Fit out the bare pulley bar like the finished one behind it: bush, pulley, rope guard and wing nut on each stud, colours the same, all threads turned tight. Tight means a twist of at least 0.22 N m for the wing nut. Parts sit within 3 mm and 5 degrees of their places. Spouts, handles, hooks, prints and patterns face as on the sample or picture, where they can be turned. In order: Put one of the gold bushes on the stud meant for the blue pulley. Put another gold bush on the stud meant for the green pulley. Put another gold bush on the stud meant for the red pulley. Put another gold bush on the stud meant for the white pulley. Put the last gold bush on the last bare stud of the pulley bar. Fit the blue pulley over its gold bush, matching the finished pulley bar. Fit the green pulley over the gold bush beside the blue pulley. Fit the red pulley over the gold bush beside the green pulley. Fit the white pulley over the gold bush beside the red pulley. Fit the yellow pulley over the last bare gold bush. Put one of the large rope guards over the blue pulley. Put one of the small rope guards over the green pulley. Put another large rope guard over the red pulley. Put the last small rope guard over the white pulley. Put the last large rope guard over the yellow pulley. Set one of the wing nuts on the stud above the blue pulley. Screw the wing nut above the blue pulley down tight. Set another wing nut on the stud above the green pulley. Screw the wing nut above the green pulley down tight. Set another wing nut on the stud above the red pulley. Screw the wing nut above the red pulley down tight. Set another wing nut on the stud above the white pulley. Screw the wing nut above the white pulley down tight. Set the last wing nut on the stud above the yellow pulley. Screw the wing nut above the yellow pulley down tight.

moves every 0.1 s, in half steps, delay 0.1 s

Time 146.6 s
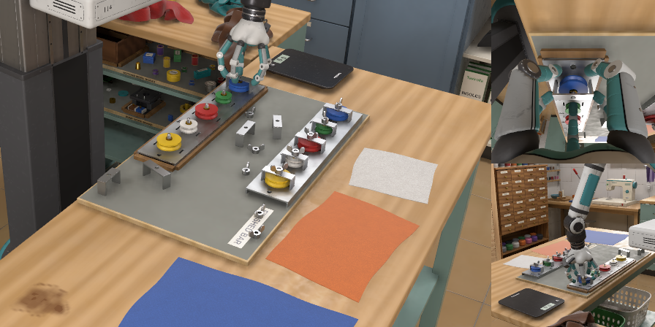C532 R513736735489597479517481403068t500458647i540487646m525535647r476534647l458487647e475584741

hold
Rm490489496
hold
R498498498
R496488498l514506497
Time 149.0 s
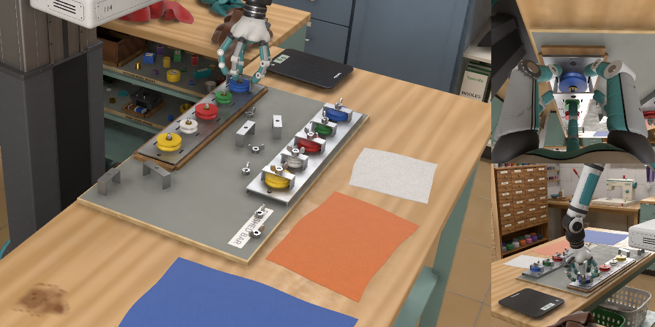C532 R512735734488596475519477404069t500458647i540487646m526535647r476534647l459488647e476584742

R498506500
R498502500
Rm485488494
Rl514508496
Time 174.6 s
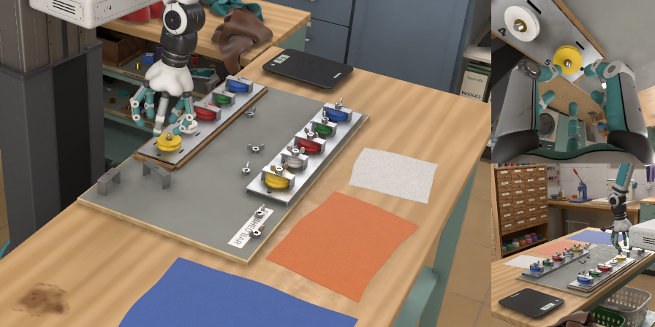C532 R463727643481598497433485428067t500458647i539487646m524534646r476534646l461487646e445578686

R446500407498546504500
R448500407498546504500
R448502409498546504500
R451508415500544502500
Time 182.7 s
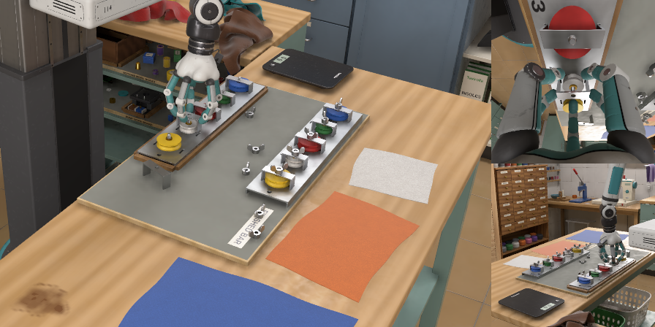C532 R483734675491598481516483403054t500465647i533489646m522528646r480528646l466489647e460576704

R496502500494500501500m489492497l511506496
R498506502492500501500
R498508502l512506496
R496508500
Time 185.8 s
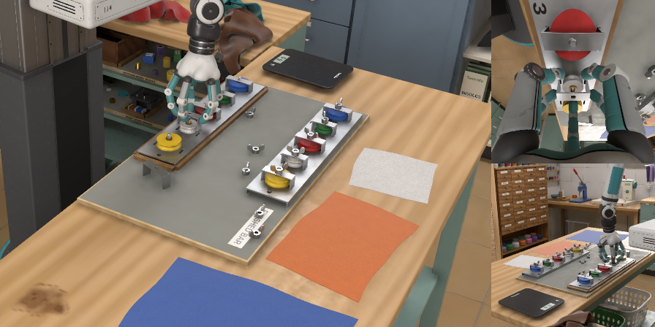C532 R483734675491598481518483403054t500465647i533489646m521529647r480528646l466489647e460576704

hold
Rm487489494l515509494
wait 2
R496500498502500498500
R496502498503500494500
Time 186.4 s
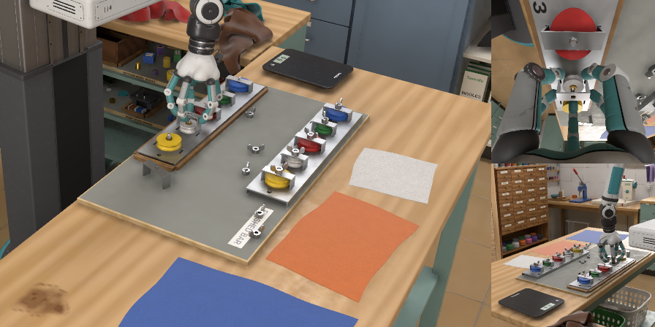C532 R483734675491598482518483403054t500465647i533489646m521529647r480528646l466489647e460576704

R494504501m487488494
R496506500502500496500
R498510500500500498500
R498510498l515510493
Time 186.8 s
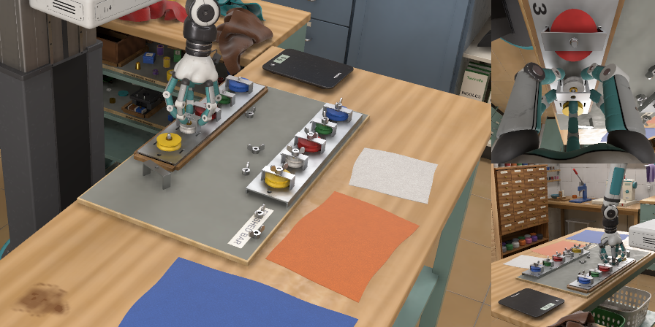C532 R482736675494598483517484403054t500465647i533489646m521529647r480528646l466489647e460577702

R498508500
R498506500
R498498500l516509494
Rm487488493
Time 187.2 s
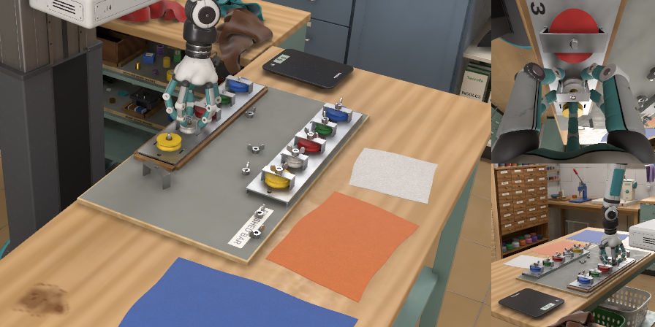C532 R482736675494598482517484403054t500465647i533489646m521529647r480528646l466490646e460578702

hold
Rl517508494
Rm487488493
hold
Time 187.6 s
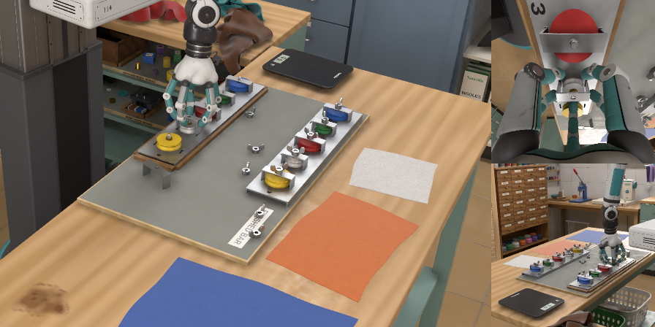C532 R482736675494598483517484403054t500465647i533489646m521529646r480528646l466490647e460577702

Rl517508493
R496496498
R496488500m486487494
R498486500l517509493
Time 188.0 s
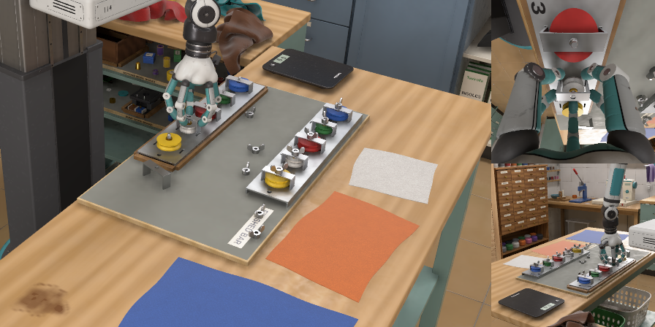C532 R482736675494598483517484403054t500465647i533489646m521528646r480528646l466489647e460577703

hold
hold
hold
R496502496500500502500
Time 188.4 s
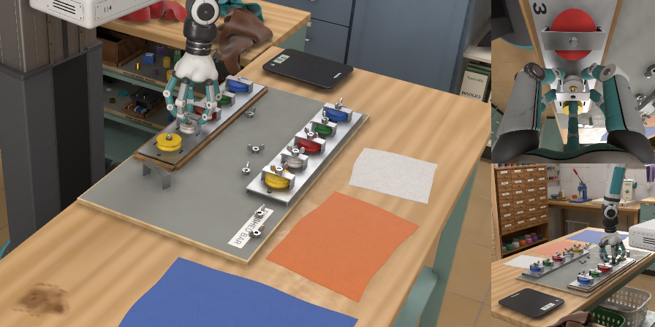C532 R483735675494598483517484403054t500465647i533489646m521528647r480528646l466488647e459576703

R493504493498500504500m486488493
R493504489l518510493
R493502487498498504500
R493506491
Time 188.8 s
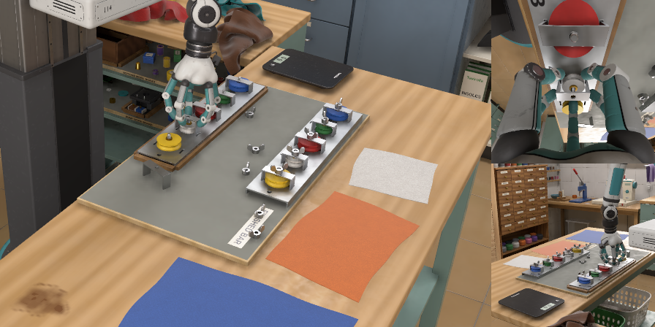C532 R481736673491598482518484403054t500465647i533489646m521528647r480528646l467488647e460578702

R496512496l517510492
R498510500m486488492
R498506500l517511492
R498494498
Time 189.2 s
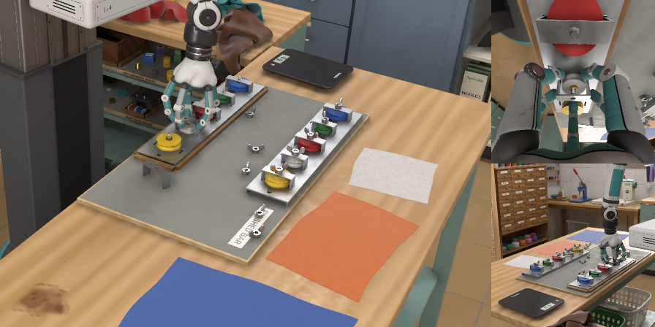C532 R481737673491598481518483403054t500465647i533489646m521528646r480528646l467488646e461579701

R498486500
R501488508m485487493
R506492515l516512493
R503496512
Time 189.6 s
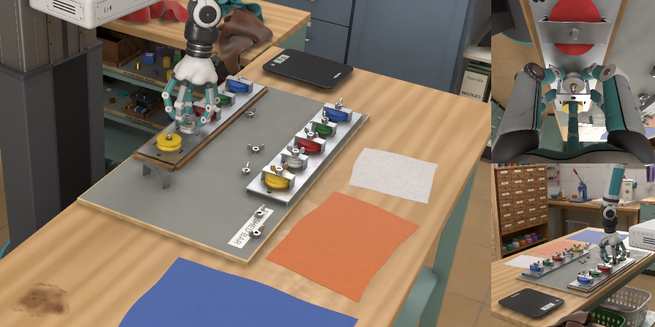C532 R482735674491598482518484403054t500465647i533489646m521529646r480528646l467488646e460577703

R500498504m485487493
hold
Rm484487493
hold
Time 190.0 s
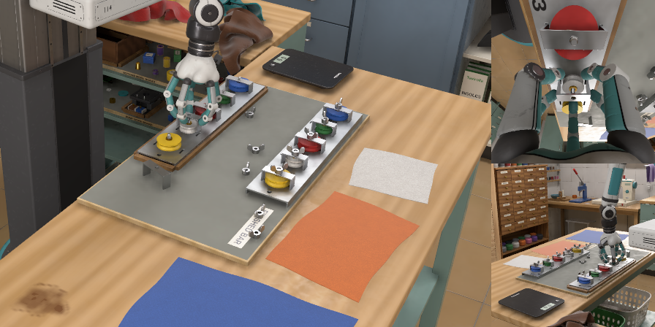C532 R482735675491598482519484403054t500465647i533489646m521529646r480528646l467490646e460577703

R496500500500502498500m484486493
R496502500500504500500
R496506500500504500500m484486493
R498508500
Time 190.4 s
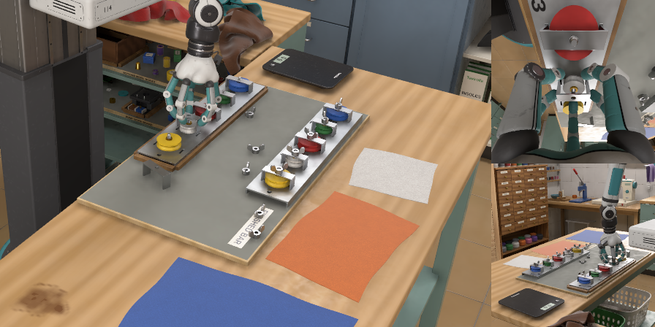C532 R482736675490598482516483403054t500465647i533489646m521529647r480528646l466490647e461578703

R498510500l517510493
R496510500
R496508500m484486492
R498498500m484485492
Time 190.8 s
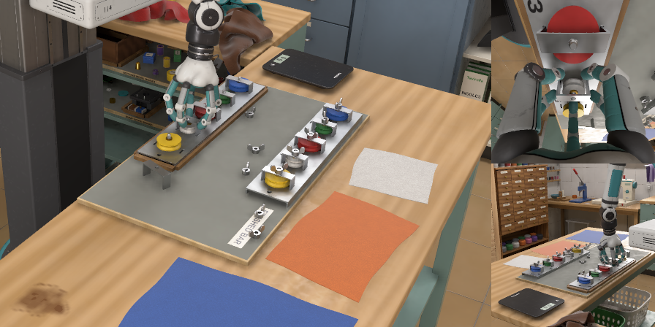C532 R482738675491598481516483403054t500465647i533489646m520529647r480528646l466490647e462579702

hold
Rm485485492
Rl518510492
Rm485484492
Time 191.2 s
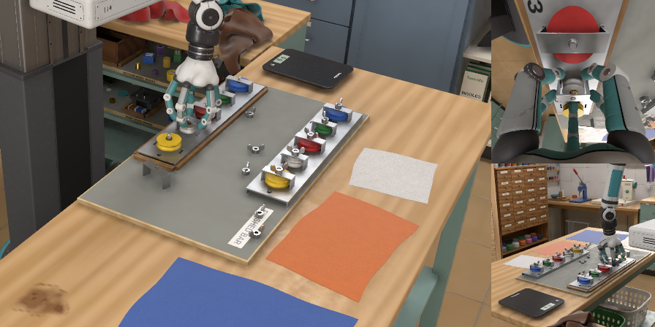C532 R482737675491598482516483403054t500465647i533489646m520529647r480528646l466489647e462579702

hold
hold
R496490500m485484491l518510492
R496480500
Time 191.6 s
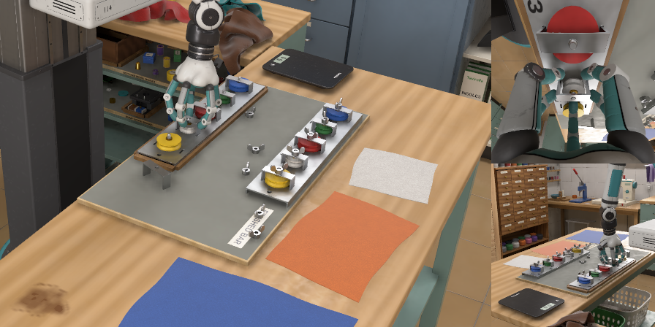C532 R482737675491598482516483403054t500465647i533489646m521528647r480528646l466489647e462578702

R498482500
R498492500m484485491
Rl519510492
hold
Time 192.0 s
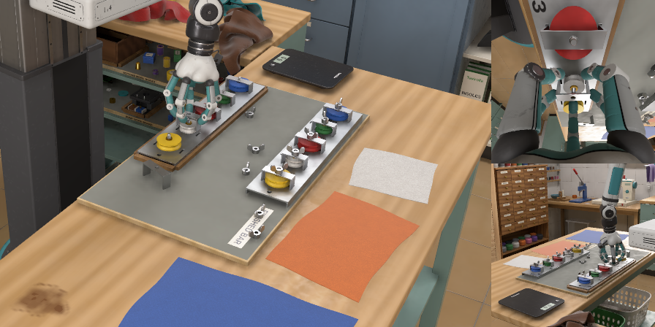C532 R482735675491598482516483403054t500465647i533489646m521528647r480528646l466489647e460577703

Rm483486491
R498500498
R498502498
R498506498
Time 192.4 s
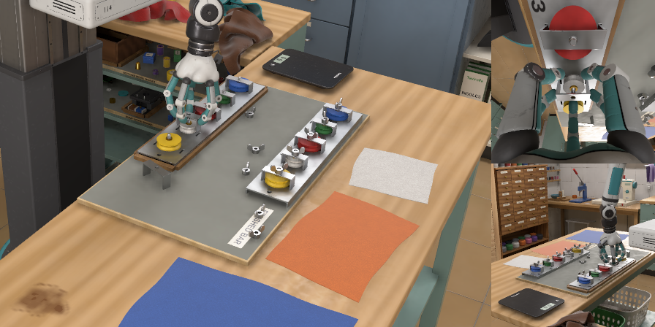C532 R482735675491598482516483403054t500465647i533489646m521528647r480528646l467489647e460577703

R498508498
R498508500m483486491
R498504500
Rl519511491
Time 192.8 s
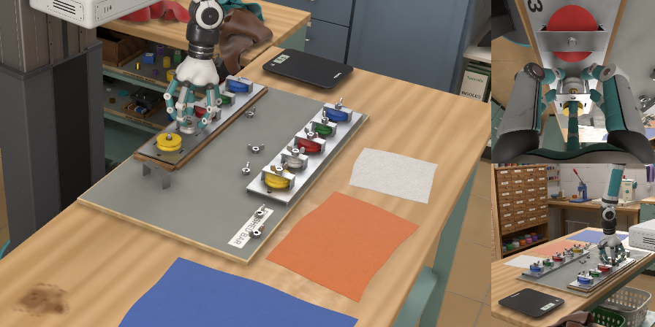C532 R482737675491598482516483403054t500465647i533489646m521528647r480528646l467489647e462578702

Rm483486491
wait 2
R496498498l519512491
R496500498
R496502498
hold
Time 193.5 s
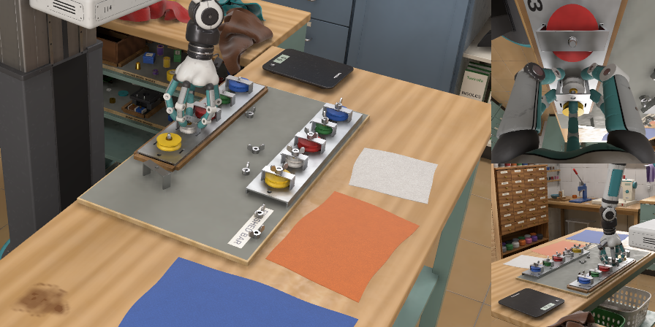C532 R482737675491598482516483403054t500465647i533489646m521528647r480528646l467489647e462579702

hold
R498500498m482486491
hold
R498500500
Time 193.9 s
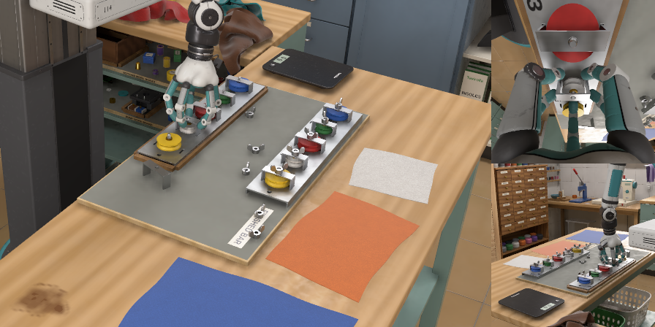C532 R482738674491598482516483403054t500465647i533489646m521528647r480528646l467489647e462579702

hold
R496500500
hold
Rl519513490
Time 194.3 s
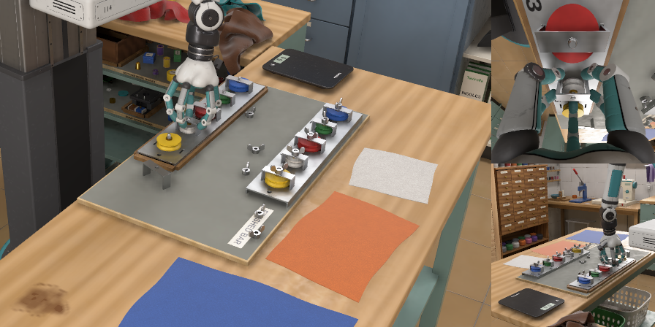C532 R482738675491598482516483403054t500465647i533489646m521528647r480528646l467489647e462579702

R498500498m483486490
hold
hold
R498500500
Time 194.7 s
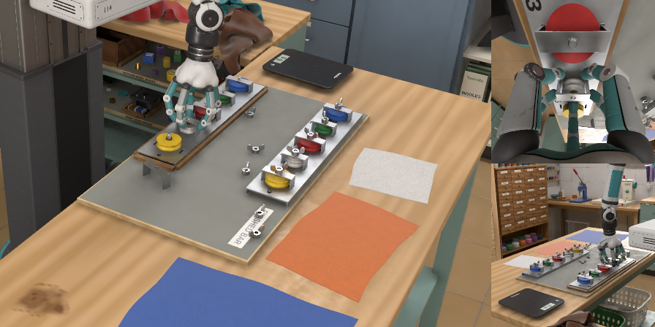C532 R482738674491598482516483403054t500465647i533489646m521528646r480528646l467489646e462579702

R498502500t500498500i502499500m484487491r498502500l518513491
Rt500495500i506498500m486491492r496504500l514511492
Rt500492500i509497500m488494493r494508500l509510493
Rt500493500m489495494l508509493
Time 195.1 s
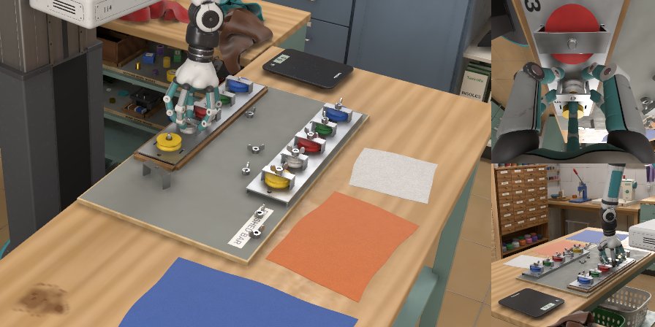C532 R482738675491598482516483403058t500462647i536488646m521529646r478530646l466489646e463580701

Rm490496495r497504500l507508494
Rm492497496l506507496
Rm493497497l505506497
R496498498m494498498l504505498
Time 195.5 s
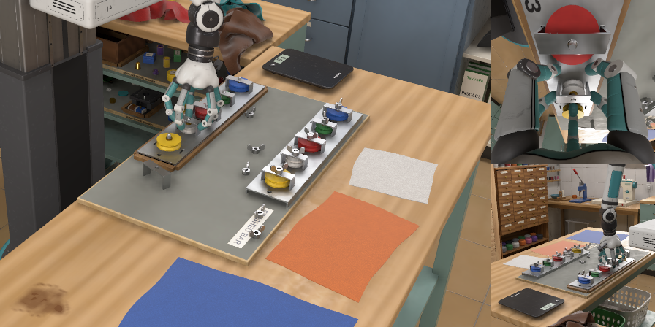C532 R482738675491598482516483403067t500456647i542486647m520531644r474536646l465490644e463580701

Rm494499499l502505499
Rm495500499l501504500
Rm496501500l500503500
Rt500499500i501500500m498502501r500501500l498502501
Rt500497500i502500500m500504501r499502500l496500501
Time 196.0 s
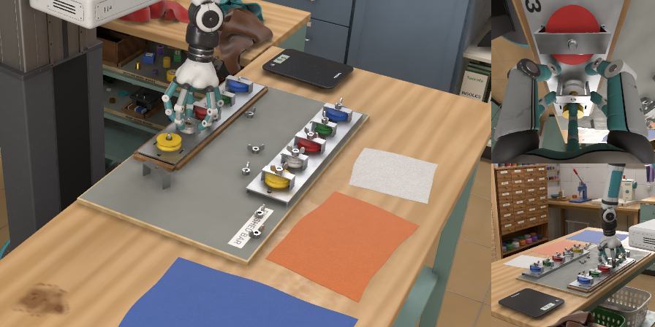C532 R482738675491598482516483403068t500456647i542486647m520533645r474536646l463491645e463579701

Rm502504501l495499501
Rm503504501l495498501
Rm506503501l495496501
Rl497496501
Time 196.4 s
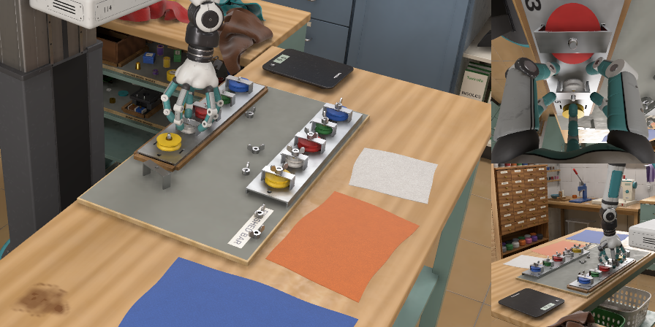C532 R482738674491598482516483403075t500453647i544486647m523537646r473537646l458489646e463579701

Rm504501501l498496501
hold
hold
R498484500
R496466496t500499500i502499500m501501500r499501500l498500500
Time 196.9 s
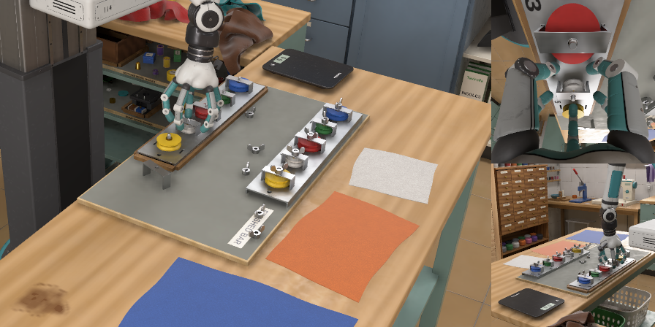C532 R482738675491598482516483403077t500453647i544486647m527538647r473537646l456486647e462579702

R492448479500504500500
R485442457502510498500
R478458428504514498500
R474480404506516497500
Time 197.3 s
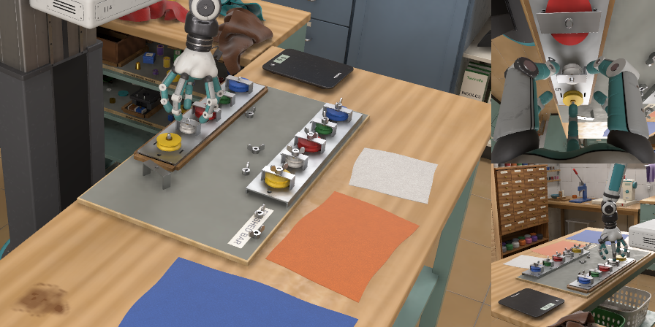C532 R480728668491598483512484402079t500453647i545485647m527539647r472538646l455486647e452573702

R470494393506518497500
R470498391504520498500
R470498393504518498500
R471500395504518496500
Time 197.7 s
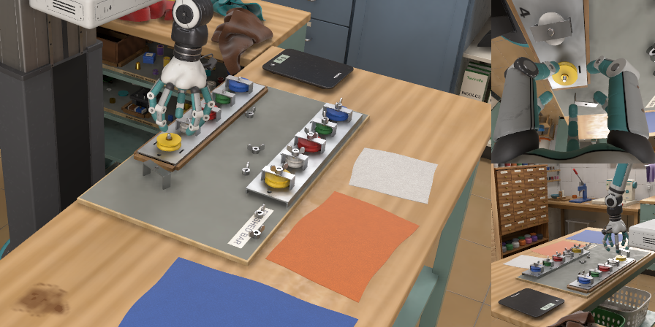C532 R475727646491599488498488401079t500452647i545485647m528539647r472538646l455486647e448577690

R471506400504518496500
R475514412502516498500
R484522443500510498500
R491526475500506498500
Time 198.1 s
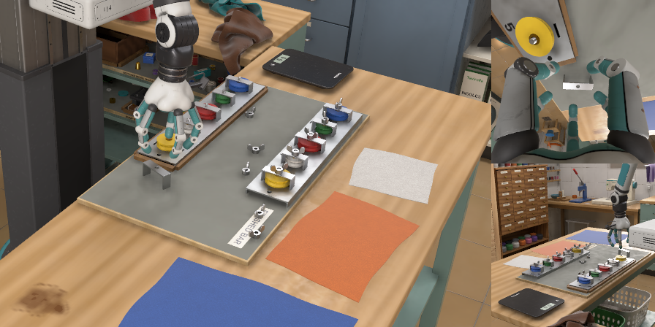C532 R469729626492599493485491401079t500452647i545485647m528539647r472538646l455486647e445583679

R495518494
hold
hold
hold
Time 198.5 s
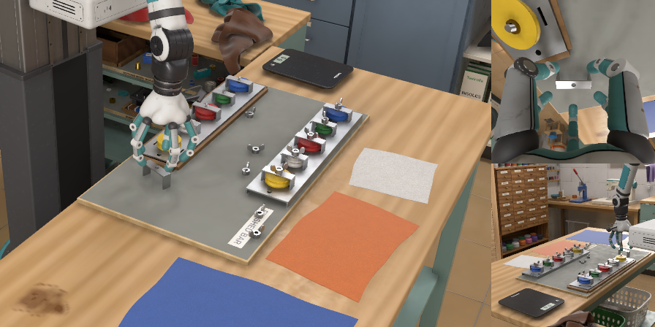C532 R469732624493599493484492402079t500452647i545485647m528539647r472538646l455486647e446585677

hold
R500498502
hold
R500498502
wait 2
R500514502500502500500
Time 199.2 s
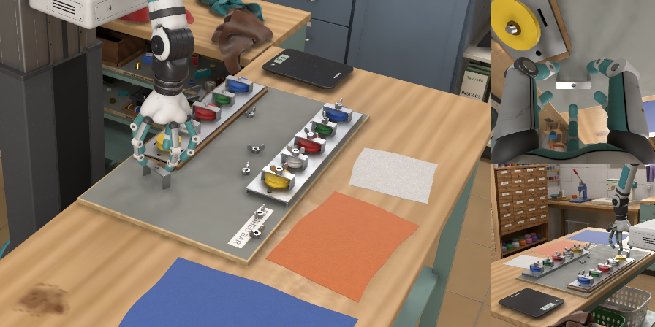C532 R469732624493599493484492402079t500452647i545485647m528539647r472538646l455486647e446585677

R500530502
R500534502
R500528500
R498516502
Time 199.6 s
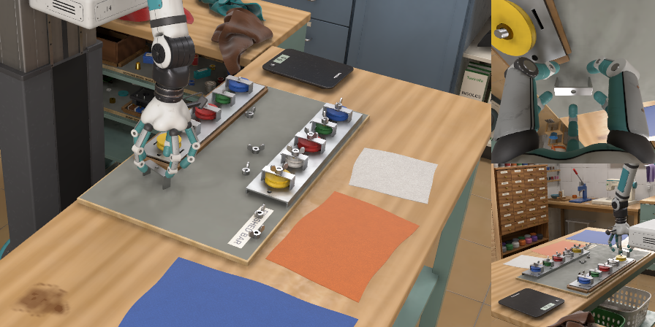C532 R469738624493599493483492402079t500452647i545485647m528539647r472538646l455486647e448589674

hold
hold
Rt500502500i498501500m499498500r501499500l502500500
Rt500505500i495502500m497495500r503496500l505501500
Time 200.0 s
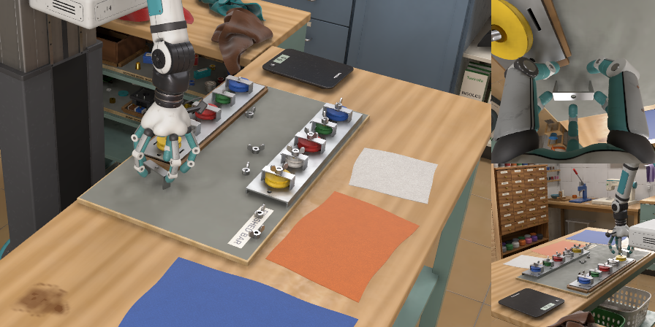C532 R469739624493599493483492402079t500453647i545485647m527539647r472538646l455486647e448589674

hold
Rt500503499m498497499l504501499
Rt500504499i495501499m496495498r503496499l506502498
Rt500501500i499500500m499498500r500499500l502501500
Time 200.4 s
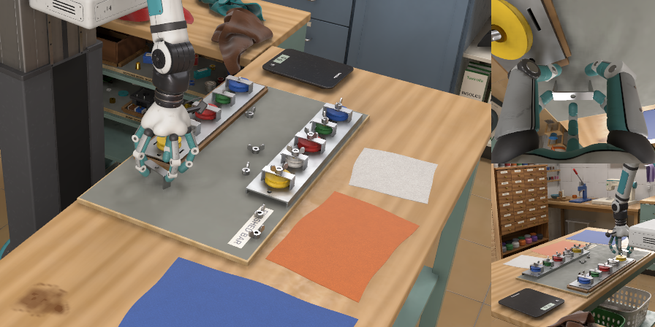C532 R469739624493599493483492402069t500458646i540487646m526535647r475534646l458486646e448589674

Rm498498500l502501500
Rl502502500
hold
Rr500501500l503503499
R498488500m497498499l504503499
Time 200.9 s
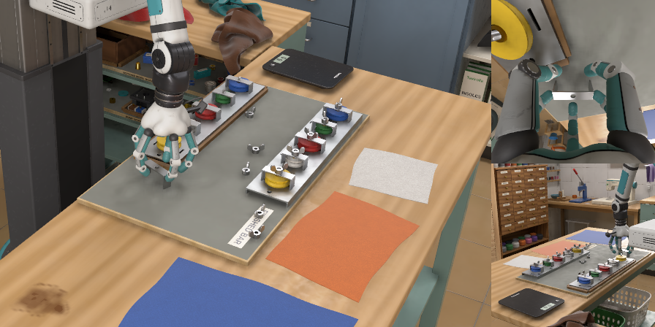C532 R469739624493599493483492402069t500458647i540487646m526535647r475534646l458486647e448589674

R498472504500498500500
R500454516500492500500m496497499l505502500
R502446534500484500500
R504454558502480498500
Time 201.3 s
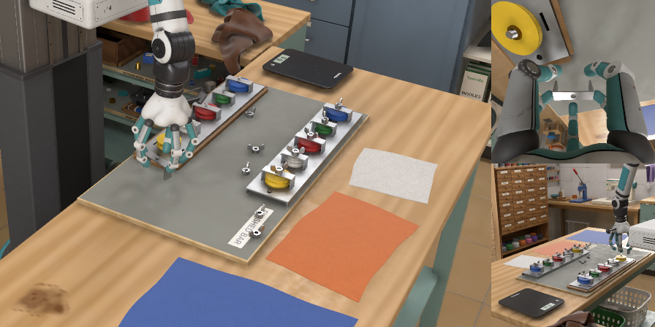C532 R470731628493599492489492401069t500458647i540487646m526535647r475534646l458486647e446583680

R507470580502478498500l505503499
R508486592502476500500m495496499
R508498594502476500500l506503498
R505508584502478500500
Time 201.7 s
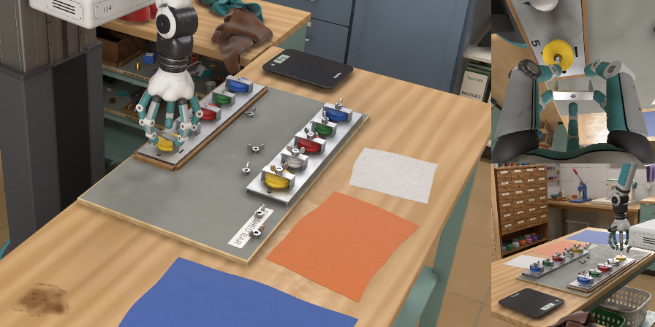C532 R472728646495600492506493400069t500458647i540487646m526535647r475534646l459486647e446576690

R503514570502482500500
R502520542502488498500m495495498l506504498
R500524516502494498500m494495498
R498516500
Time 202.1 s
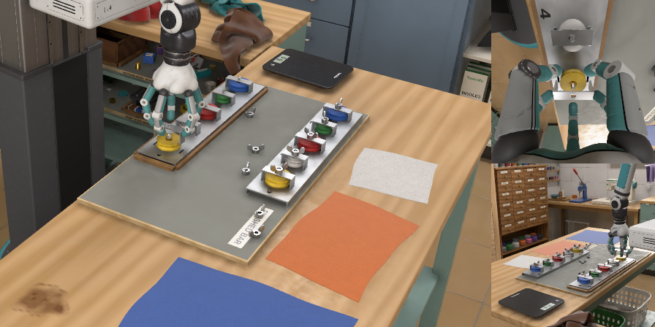C532 R473732656497600493515493401069t500458647i540487646m526535647r475534646l459486647e448576691

Rm494495498
hold
Rm494494498
Rm493494498l506505498
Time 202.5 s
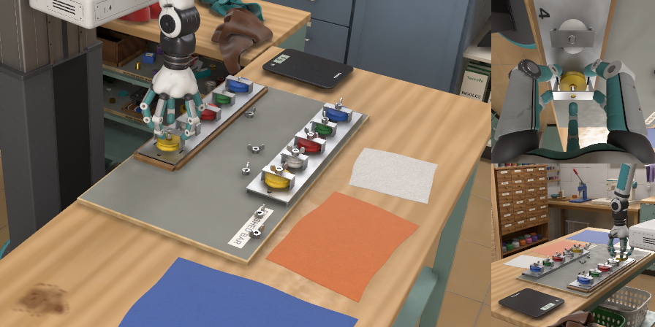C532 R473733655497600493515494401069t500458647i540487646m526535647r475534646l459486647e449577691

hold
R498500500
R496502500l507505497
R496504500
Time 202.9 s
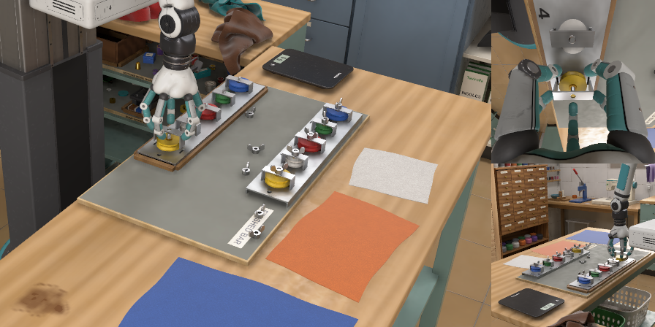C532 R472733655497600493515494401069t500458647i540487646m526535647r475534646l459487647e449577690

R498506500l508505497
R498508500500498500500m492493498l508505498
R498510502
R498508500
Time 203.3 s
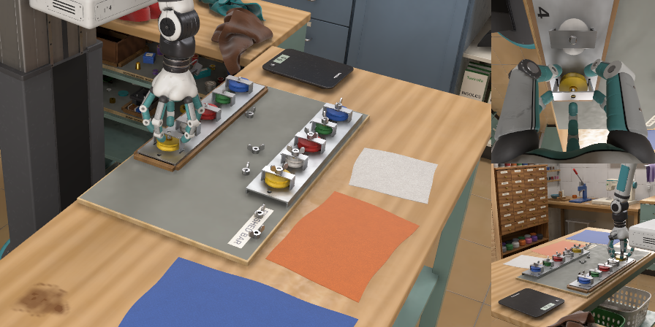C532 R472735655497600493516494402069t500458647i540487646m526535647r475534646l459487646e450578689

Rl509505498
hold
Rl510505498
R498500502
hold
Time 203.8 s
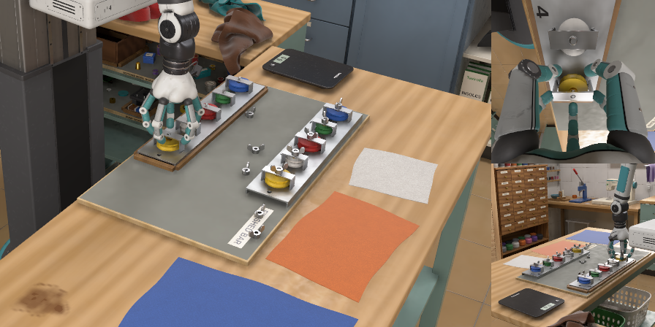C532 R472736655497600493516494402069t500458647i540487646m525535647r475534646l458487647e450579689

Rm492493497l510505498
R496500502l511505498
hold
R498502500
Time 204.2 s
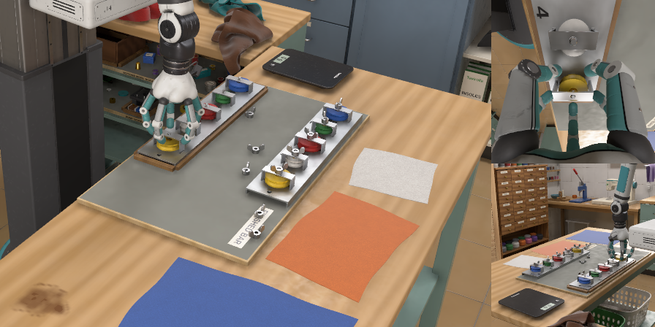C532 R472736656497600493516493402069t500458647i540487646m525535646r475534646l459487647e450579689

hold
Rm491492498l511506497
Rl512506497
hold
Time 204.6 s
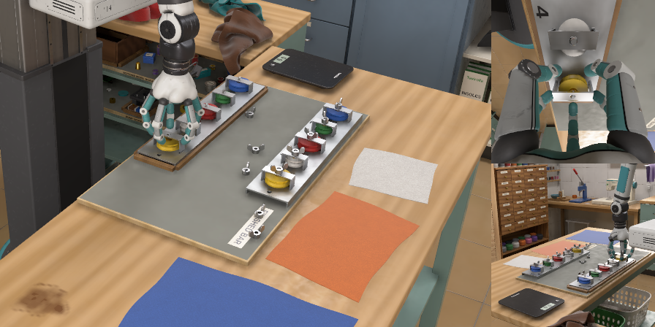C532 R472736655497600493516493402069t500458647i540487646m525535646r475534646l458487647e450579689

Rl512506496
R498494500l513506496
R498486502
R498486502
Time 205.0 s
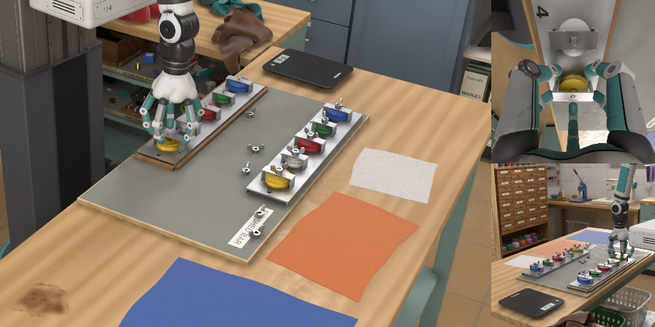C532 R472735655497600493516494402069t500458647i540487646m526535647r475534646l459486647e450578689

hold
Rm490491497
hold
hold
Rm490490496l512507496
